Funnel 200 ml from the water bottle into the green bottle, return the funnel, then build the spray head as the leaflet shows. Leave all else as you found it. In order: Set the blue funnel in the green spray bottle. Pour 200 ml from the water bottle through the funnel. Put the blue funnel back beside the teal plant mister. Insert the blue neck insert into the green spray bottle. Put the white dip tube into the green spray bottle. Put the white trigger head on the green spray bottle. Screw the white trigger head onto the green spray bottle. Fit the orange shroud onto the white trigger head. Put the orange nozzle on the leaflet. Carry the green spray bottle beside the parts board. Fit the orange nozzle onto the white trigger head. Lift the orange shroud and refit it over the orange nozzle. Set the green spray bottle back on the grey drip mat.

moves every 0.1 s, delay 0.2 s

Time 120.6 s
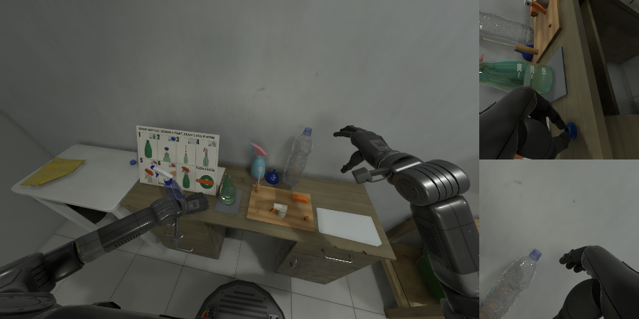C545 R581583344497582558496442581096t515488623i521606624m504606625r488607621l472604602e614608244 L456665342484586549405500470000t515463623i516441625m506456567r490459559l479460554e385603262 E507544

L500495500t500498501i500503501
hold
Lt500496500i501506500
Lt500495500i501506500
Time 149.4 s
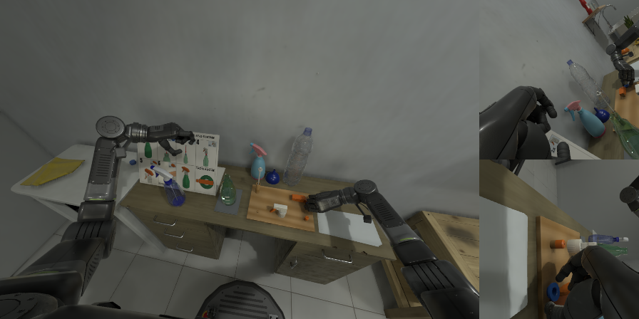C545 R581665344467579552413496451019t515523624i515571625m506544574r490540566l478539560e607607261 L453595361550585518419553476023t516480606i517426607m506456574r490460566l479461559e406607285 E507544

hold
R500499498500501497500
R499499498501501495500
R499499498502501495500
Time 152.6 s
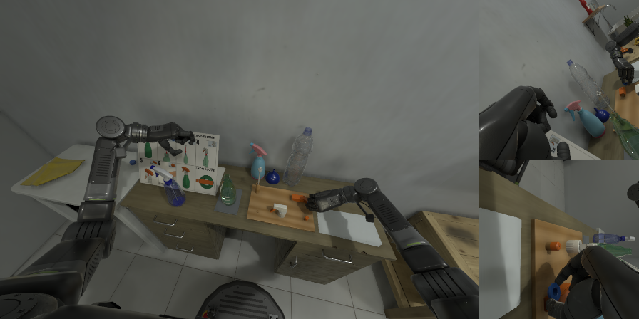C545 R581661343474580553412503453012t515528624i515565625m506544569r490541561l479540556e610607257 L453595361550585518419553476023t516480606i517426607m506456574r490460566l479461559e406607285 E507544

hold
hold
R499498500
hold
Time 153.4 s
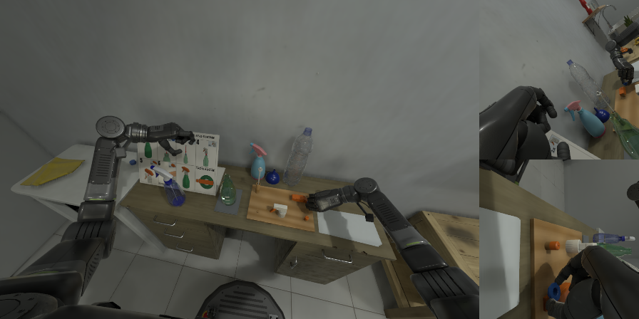C545 R581661343474580553412503453012t515528624i515565625m506544569r490541561l479540556e610607257 L453595361550585518419553476023t516480606i517426607m506456574r490460566l479461559e406607285 E507544

R492466497494512500500
R486467499493514500500
R475476504493514500500t501506499i500497500l500501499
R466489509495512500500
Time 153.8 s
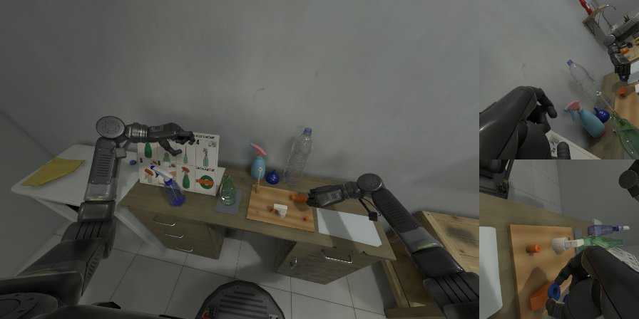C545 R578650343482584550406500466012t515528624i515565625m506544569r490541561l479540556e614604254 L453595361550585518419553476023t516480606i517426607m506456574r490460566l479461559e406607285 E507544

R460501512496510500500
R459508512497509500500
R461514509497508500500t501503499i501494498
R463518507497508500500
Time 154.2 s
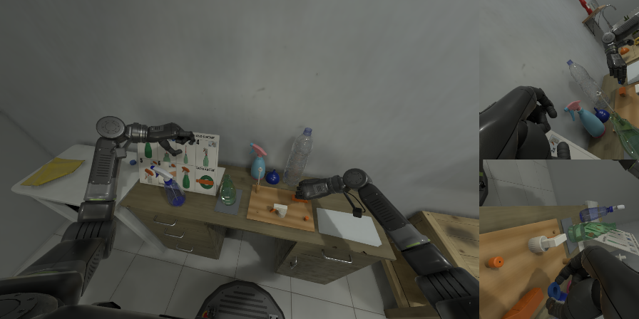C545 R564650347490588547402498481011t515529624i515567626m506544569r490541561l478540555e609607258 L453595361550585518419553476023t516480606i517426607m506456574r490460566l479461559e406607285 E507544

R466520505497507499500
R468519504498507499500t500505499i500497499
R475518503498506500500
R483518501498504500500
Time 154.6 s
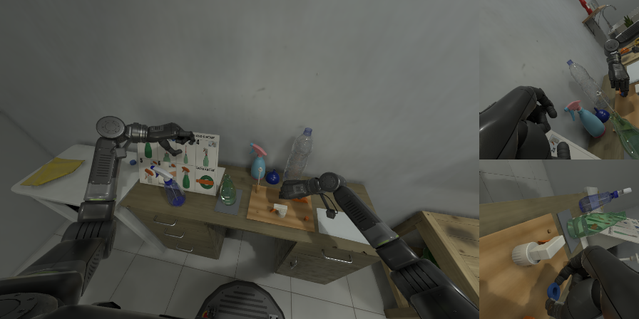C545 R550657350495590544400499492012t516528624i515565625m506544569r490541561l478540555e601612262 L453595361550585518419553476023t516480606i517426607m506456574r490460566l479461559e406607285 E507544

R491515500
R496511499
R500506499
hold
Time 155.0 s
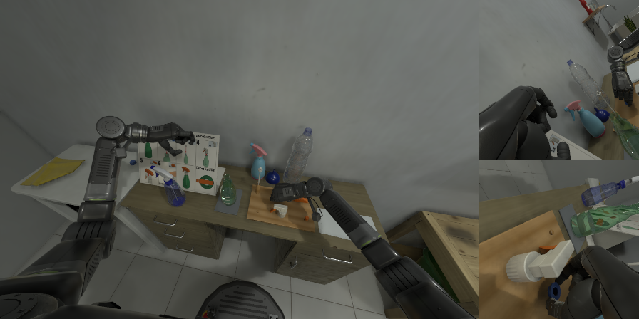C545 R545664350497591542400499496011t516528624i515566625m506544569r490541561l478540555e597614263 L453595361550585518419553476023t516480606i517426607m506456574r490460566l479461559e406607285 E507544

hold
hold
Rt500502500i501498500
Rt500499500i500499500
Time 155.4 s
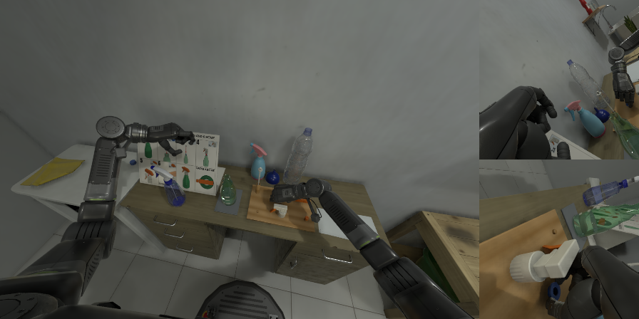C545 R545665350497591542400499495011t516528624i515566625m506544569r490541561l478540555e597614263 L453595361550585518419553476023t516480606i517426607m506456574r490460566l479461559e406607285 E507544

Ri500501500
Rt500498500i499502500
Rt500498500i500503500
Rt500497500i500503500
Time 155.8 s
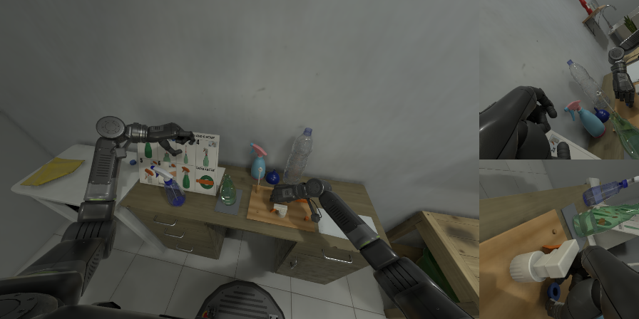C545 R545665350497591542400499495013t515527624i515567625m506544569r490541561l478540555e597614263 L453595361550585518419553476023t516480606i517426607m506456574r490460566l479461559e406607285 E507544

Rt500494500i500505500m500500502r500500502l500500502
Rt500494500r500499503l500499503
Ri500503500m500500502l501498503
Rm500500504r500500502l501499503
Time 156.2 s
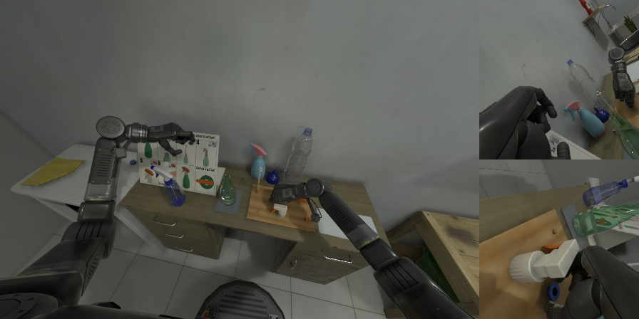C545 R545665350497591542400499495022t515521624i515573625m506544570r490541563l478540557e597614263 L453595361550585518419553476023t516480606i517426607m506456574r490460566l479461559e406607285 E507544

Ri500501500r500500502
hold
R500493500499502500500
R500484500495503501500
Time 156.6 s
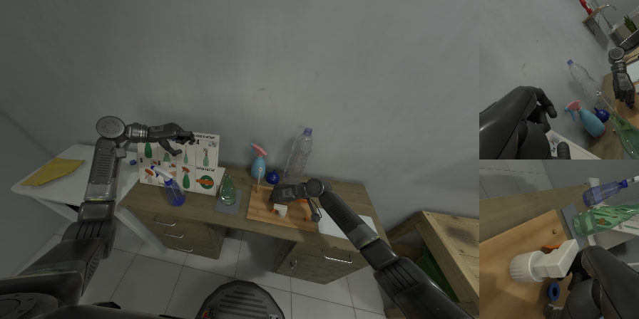C545 R545665350497591542400499495024t515519624i515574625m506543574r490540565l479539559e597614263 L453595361550585518419553476023t516480606i517426607m506456574r490460566l479461559e406607285 E507544

R500481501490506501500
R499486502483510501500
R498492503479512501500
R499494503479512501500
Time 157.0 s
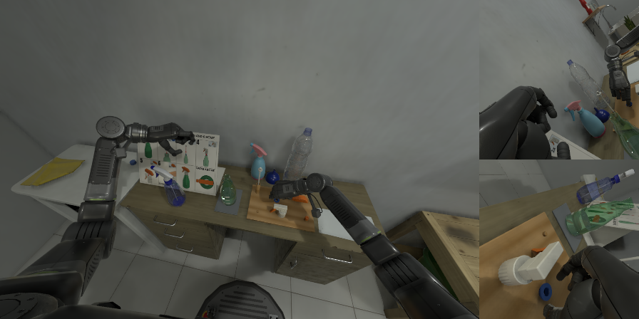C545 R545660351499595530400498504024t515519624i515574625m506543574r490540566l479539560e596612267 L453595361550585518419553476023t516480606i517426607m506456574r490460566l479461559e406607285 E507544

R500495503482511501500
R500495502486509501500
R500496501491506501500
R500497500495503500500
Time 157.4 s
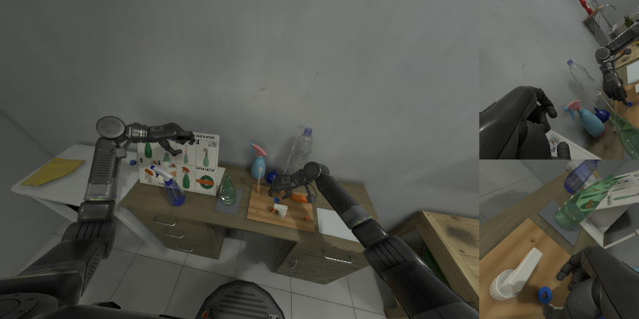C545 R545658351500600504402499520024t515519624i515574625m506543574r490540566l479539560e592608274 L453595361550585518419553476023t516480606i517426607m506456574r490460566l479461559e406607285 E507544

hold
hold
hold
hold
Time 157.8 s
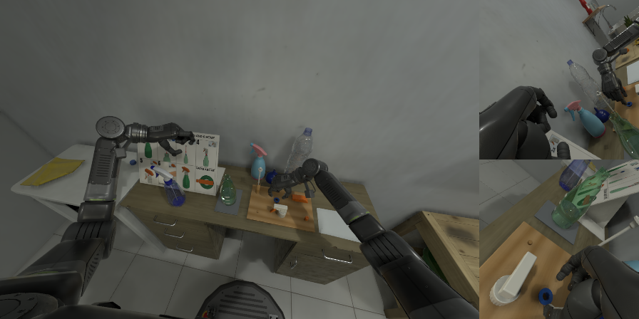C545 R544658351500600499403500522024t515519624i515574625m506543574r490540566l479539560e591608276 L453595361550585518419553476023t516480606i517426607m506456574r490460566l479461559e406607285 E507544

hold
R501500499
hold
hold
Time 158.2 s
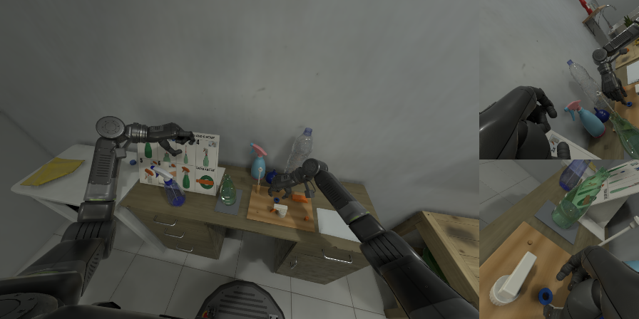C545 R544658351500600500403500522024t515519624i515574625m506543574r490540566l479539560e591608276 L453595361550585518419553476023t516480606i517426607m506456574r490460566l479461559e406607285 E507544

R501499499
hold
hold
Rt500499500i500502500
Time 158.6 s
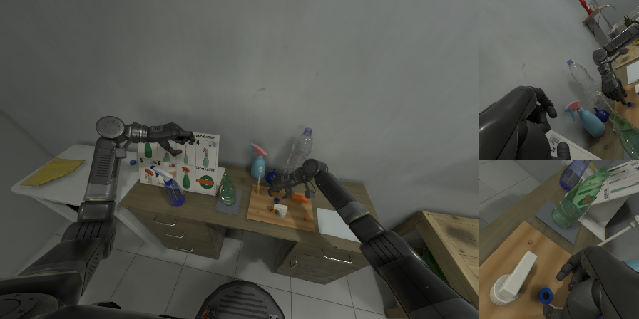C545 R545658351500600500403500522024t515519624i515574625m506543574r490540566l479539560e591608276 L453595361550585518419553476023t516480606i517426607m506456574r490460566l479461559e406607285 E507544

Rt500492501i500509501
Rt500481501i500520501
Rt500474500i500526499
Rt500477498i501521497
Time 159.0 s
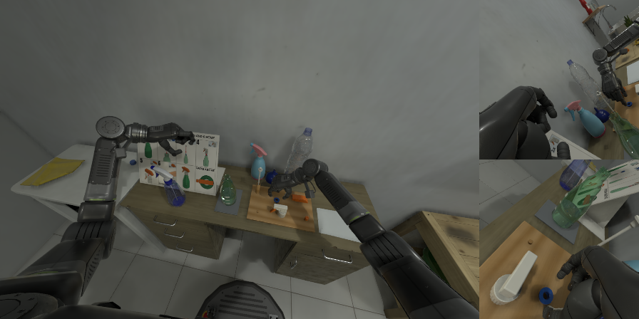C545 R545658351500600500403500522038t515511625i515585627m506543574r490540566l479539560e592608276 L453595361550585518419553476023t516480606i517426607m506456574r490460566l479461559e406607285 E507544

hold
Ri500503499
hold
hold
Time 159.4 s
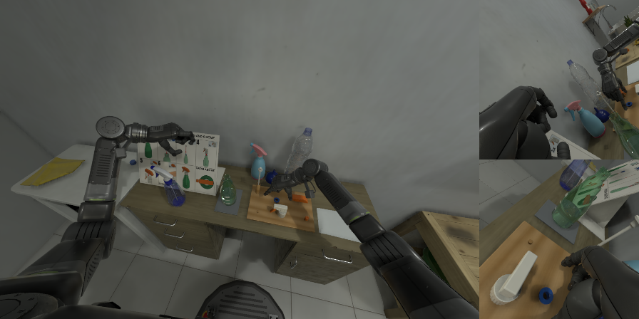C545 R545658351500600500403500522070t515489623i516605624m506543574r490540566l479539560e592608276 L453595361550585518419553476023t516480606i517426607m506456574r490460566l479461559e406607285 E507544

Rt500509501i500494501
Rt500515501i500489501
Rt500514499i500488501
Rt500511494i500488494
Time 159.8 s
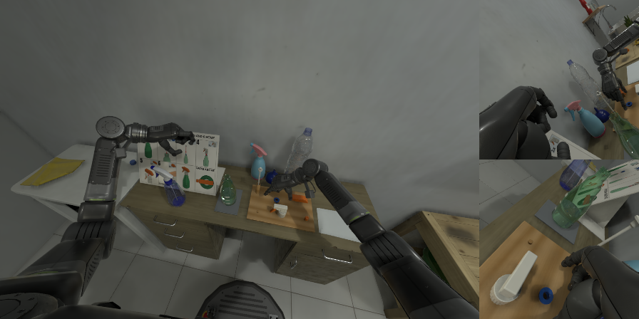C545 R545658351500600500403500522059t515497624i515598625m506543574r490540566l479539560e592608276 L453595361550585518419553476023t516480606i517426607m506456574r490460566l479461559e406607285 E507544

Rt500511487i500487487
Rt501510484i501488483
Rt501509488i501490488
Rt500502497i500501501
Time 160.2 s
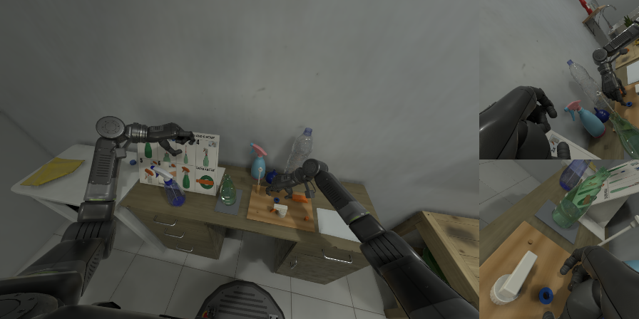C545 R545658351500600500403500522034t516513612i516580612m506543574r490540566l479539560e592608276 L453595361550585518419553476023t516480606i517426607m506456574r490460566l479461559e406607285 E507544

Rt500504498i500500501m500500498r500500498l500500498
Rt500502499i500498498m500500501r500500501l499500500
Rt500503498i500497496m500500501l500500501
Rt500502499i500498498l500500501
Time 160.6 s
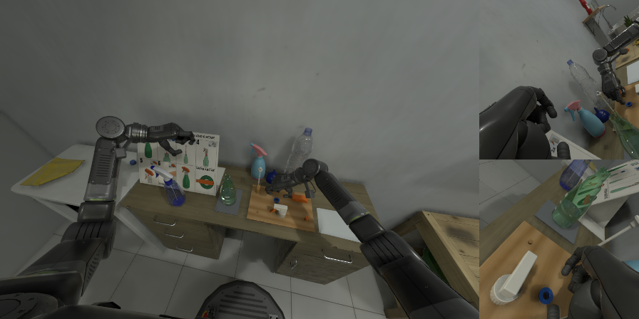C545 R545658351500600500403500522027t516518607i516577609m506543573r490540565l479539559e592608276 L453595361550585518419553476023t516480606i517426607m506456574r490460566l479461559e406607285 E507544

Rt500500499i500499500
Rt500501500i500497500m500500498r500500498l500500498
Rt500499501i500499500m499500500r499500500l501500500
Rt500502500i500498499m500500498r500500498l501500499
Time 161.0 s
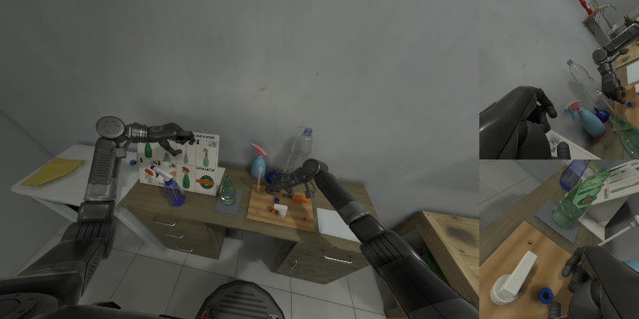C545 R545658351500600500403500522024t516520606i516574608m506544574r490540566l478539559e592608276 L453595361550585518419553476023t516480606i517426607m506456574r490460566l479461559e406607285 E507544

Rt500501500i500499500m500500501r500500501l500500501
Ri500498500m501500500r500501500
Rt500501500i500498500m500500498r500501498l500500499
Rt501500500i500501500m500500501r500500501l501500500
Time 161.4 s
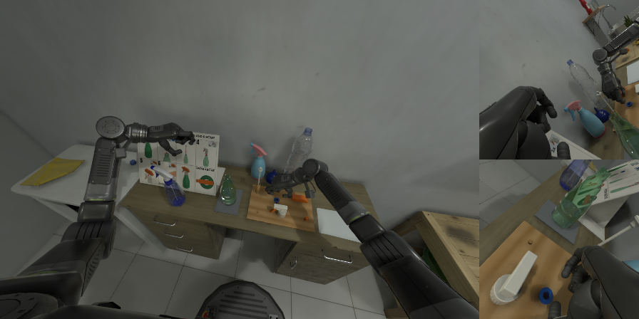C545 R545658351500600500403500522022t516521606i517572607m506543574r490540566l479539559e592608276 L453595361550585518419553476023t516480606i517426607m506456574r490460566l479461559e406607285 E507544

hold
R501500499m500500502l500500501
R501505499501500501500
R500511500
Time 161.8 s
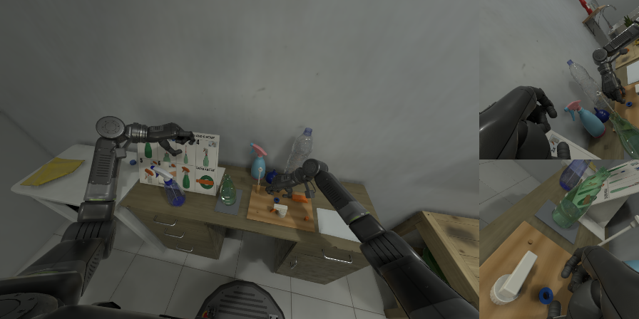C545 R545658351500600500403500522022t517521606i517573607m506543574r490540566l479539559e592608276 L453595361550585518419553476023t516480606i517426607m506456574r490460566l479461559e406607285 E507544

R500515500500500502500
R500515500t499500500
R500513499
R500511499501501501500
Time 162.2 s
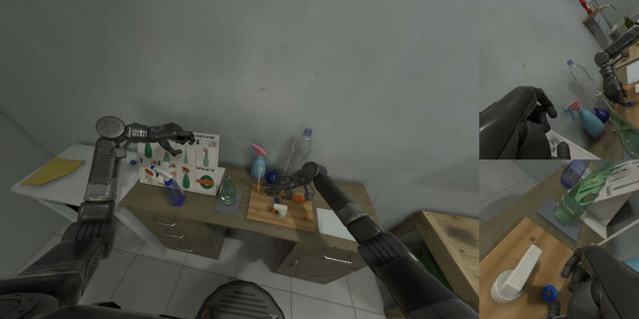C545 R545664351498600500403498522022t517521606i517573607m506543574r490540567l479539560e590609275 L453595361550585518419553476023t516480606i517426607m506456574r490460566l479461559e406607285 E507544

R501509499
R501506500
hold
R500500499
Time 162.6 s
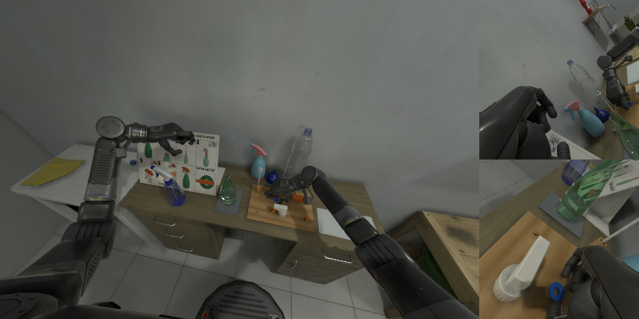C545 R545668351497600501403497523022t516521606i517573607m506543574r490540567l479539560e588610275 L453595361550585518419553476023t516480606i517426607m506456574r490460566l479461559e406607285 E507544

hold
hold
R501499499
Rt501505500i501495500
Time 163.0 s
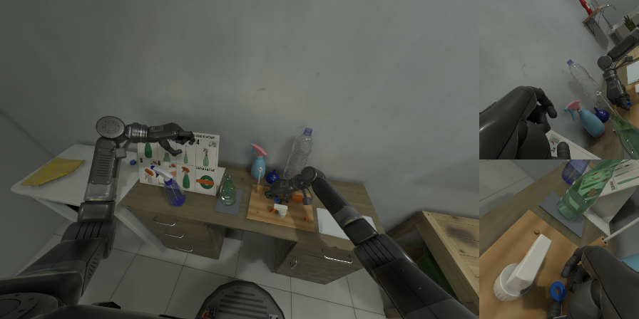C545 R544668351497600501403497523022t516521606i517573607m506543574r490540567l479539560e588610275 L453595361550585518419553476023t516480606i517426607m506456574r490460566l479461559e406607285 E507544

hold
Ri501495500
Ri500495500
Rt500501500i500495500
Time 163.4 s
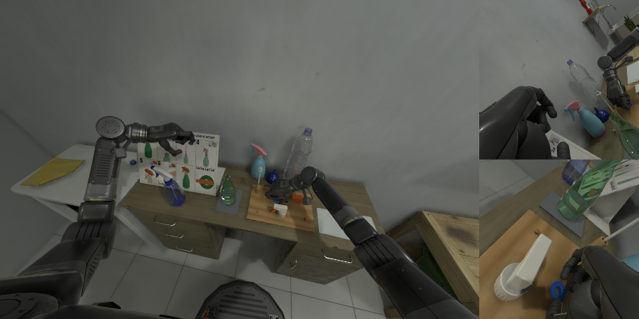C545 R545668351497600501403497523015t517525606i518568607m506543574r490540567l479539560e588610275 L453595361550585518419553476023t516480606i517426607m506456574r490460566l479461559e406607285 E507544

Rt500502500i500495500
Rt500503500i500495500
Rt500499500i500499500
Rt500502499i500498499m500500498r500500498l500500499
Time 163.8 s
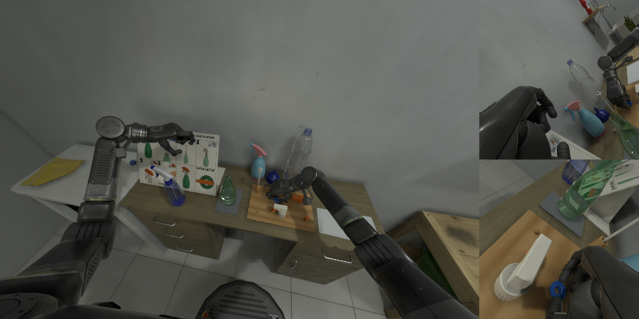C545 R544668351497600501403497523012t517527607i518564608m506543574r490540567l479539560e588610275 L453595361550585518419553476023t516480606i517426607m506456574r490460566l479461559e406607285 E507544

Rt500503499i501497498m500500497r500500497l501500497
Rt501505498i501496498m500500497r500500497
Ri501495498m500500497r500500497l501501497
Rm500500497r500500497
